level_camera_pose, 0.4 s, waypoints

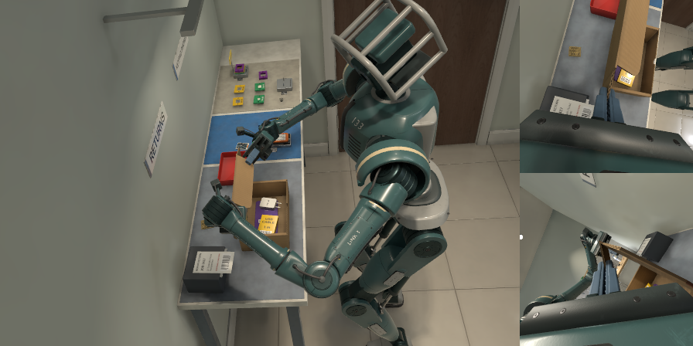R -184 1096 1164, -30 -22 -93, -64 77 2, 2. L -227 1105 933, 2 85 53, 100 1 -5, 2. Base. Camera 1285, -9 70 71, 99 13 0
R454774541470478407436577502002 L443776483502585553600501495002 B500500500

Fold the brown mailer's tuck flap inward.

R454774541470478407436577502038 L443776483502585553600500495000
